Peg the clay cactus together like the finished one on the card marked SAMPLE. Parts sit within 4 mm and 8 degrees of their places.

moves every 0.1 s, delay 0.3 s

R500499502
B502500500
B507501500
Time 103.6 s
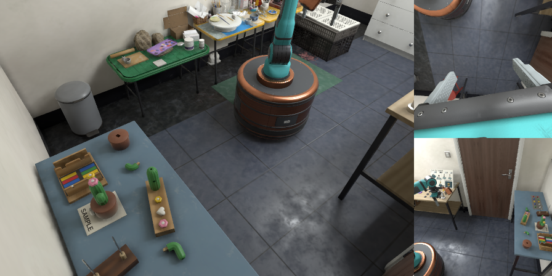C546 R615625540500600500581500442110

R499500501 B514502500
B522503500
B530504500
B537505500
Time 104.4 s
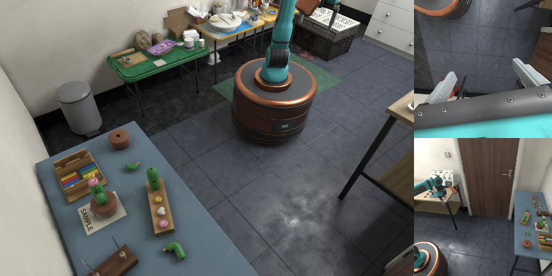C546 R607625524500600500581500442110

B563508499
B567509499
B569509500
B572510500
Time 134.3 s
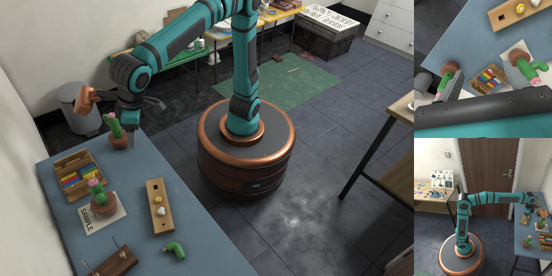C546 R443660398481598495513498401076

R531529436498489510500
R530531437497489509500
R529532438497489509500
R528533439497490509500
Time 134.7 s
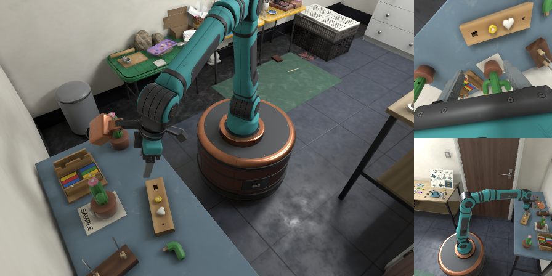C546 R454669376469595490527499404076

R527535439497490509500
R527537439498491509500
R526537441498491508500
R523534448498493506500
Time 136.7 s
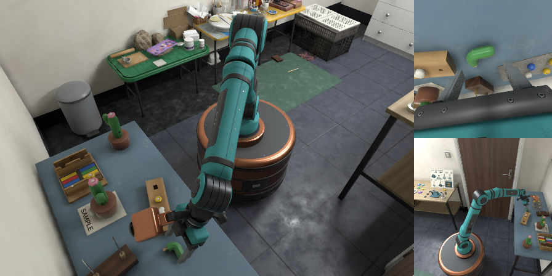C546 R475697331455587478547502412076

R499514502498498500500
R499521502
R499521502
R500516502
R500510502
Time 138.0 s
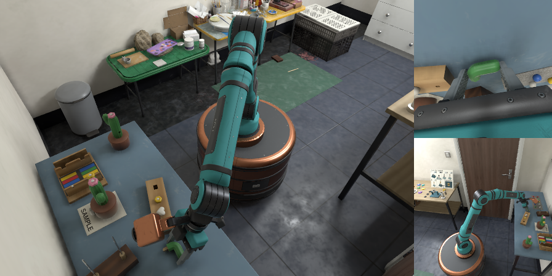C546 R474706331456586476549501413060

R499480503504493505500
R499478507508485510500
R500478514514476517500
R500479521519471521500
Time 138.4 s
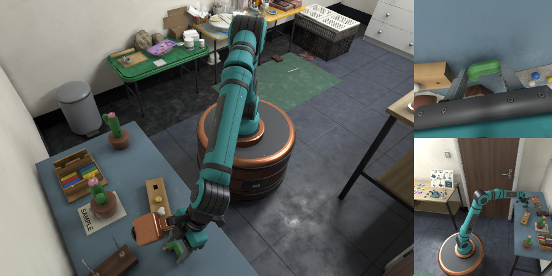C546 R474702331455586476551502414060

R500478527522468524500
R500478531524467524500
R500477535525468524500
R499477537526469524500
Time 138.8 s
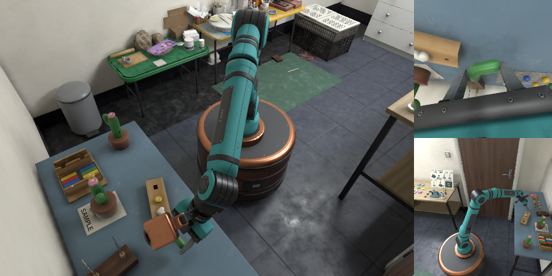C546 R474695337444579476571532437060

R498477538527470524500
R498478539528471524500
R497479540529472524500
R496480540529473525500
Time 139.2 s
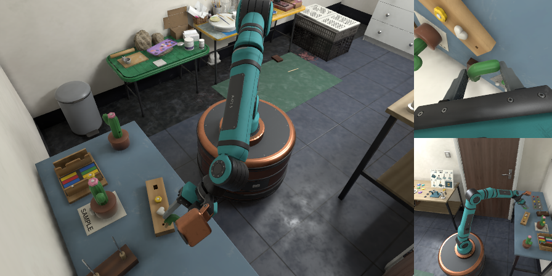C546 R474688349431568474572567482060

R494481541530475525500
R493483541531476525500
R492485541533477525500
R490486541533478526500
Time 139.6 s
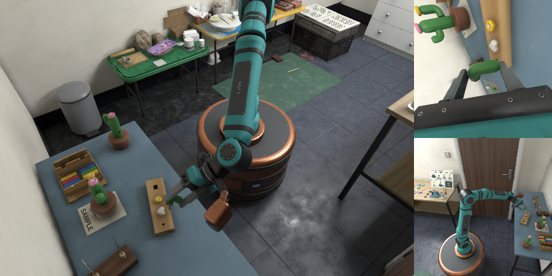C546 R472681363421554471546583530060

R488488541534480526500
R486489540534481526500
R485491540535483526500
R483493540536484526500
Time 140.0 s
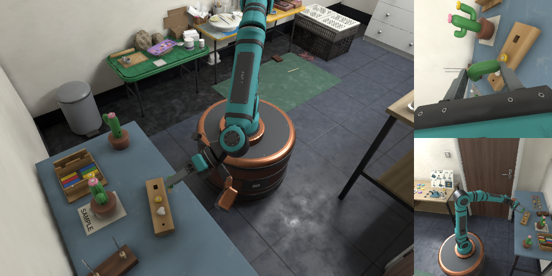C546 R469677377415540467507572569060

R481496540537486526500
R479498539537487526500
R477500539537488526500
R475501538538490526500
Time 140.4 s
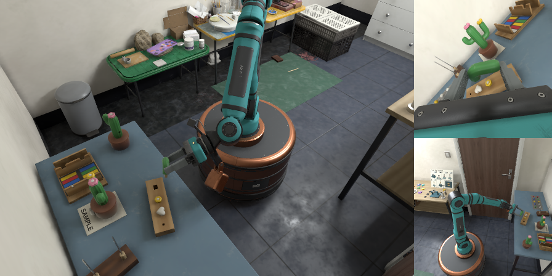C546 R463674390411527463472532590060

R473503538538491526500
R472505538539493525500
R470507538539494525500
R468508538540495524500
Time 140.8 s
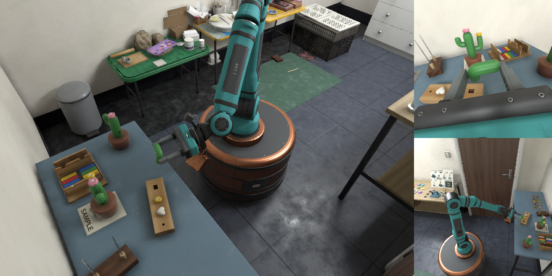C546 R454675403410515460457478588060

R465510537540496524500
R463510537541496524500
R461510537541497523500
R459509537540498522500
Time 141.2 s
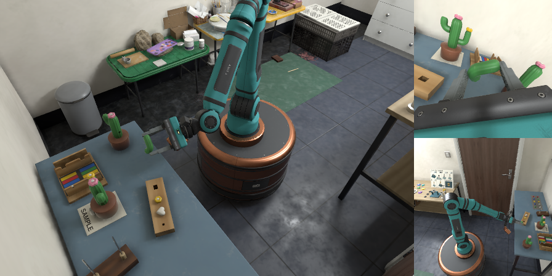C546 R443678416409507458466429562060

R462507533534500520500
R467504528528500517500
R477501519519500512500
R485500513512501507500
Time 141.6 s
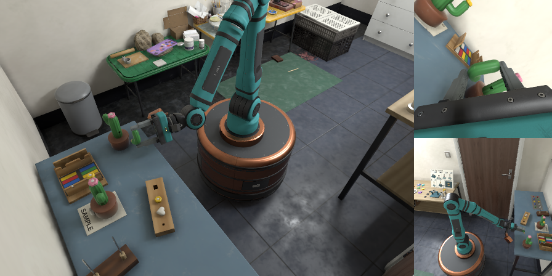C546 R429682428410502457488402519060

R493499506506501503500
hold
hold
hold
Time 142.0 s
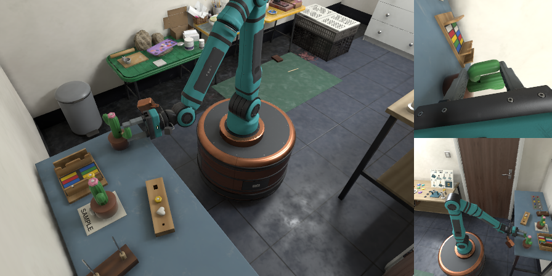C546 R422682433410500457500400500060

hold
R501499500500499501500
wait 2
R502499500
hold
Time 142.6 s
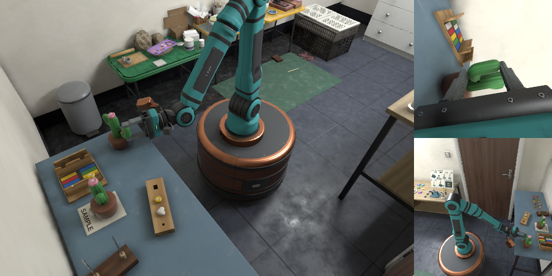C546 R422682433410500457500400500060

hold
hold
R499498502500500499500
R497497503499501498500
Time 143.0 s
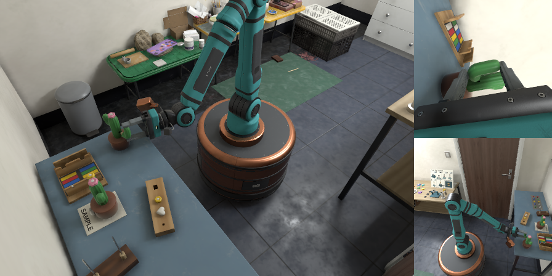C546 R422683433410500457501400500060

R496497503
R496498503
R497499503500500500500
R497499503
R498500503
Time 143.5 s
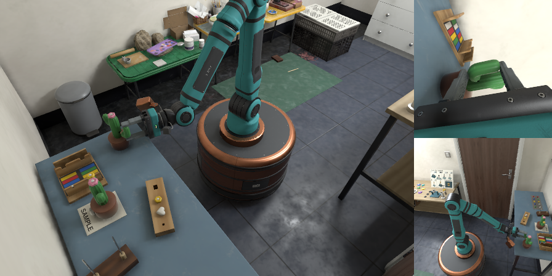C546 R421682433409501458499400500060

R497500503
R496499504
R495499505
R495499505
